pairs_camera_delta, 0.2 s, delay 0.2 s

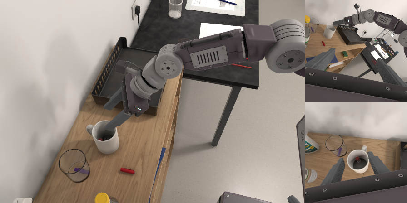R -127 44 742, -65 54 54, -15 -79 60, 62. L 188 207 416, -31 -48 82, 80 -60 -4, 110. Camera 790, -1 -60 -80

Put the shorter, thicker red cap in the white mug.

R: position x=+46 y=-31 z=-31 rotation rx=+0.0 ry=+0.4 rz=-0.2 grip=+48 | L: position x=+1 y=+0 z=+0 rotation rx=-0.1 ry=-0.1 rz=+0.0
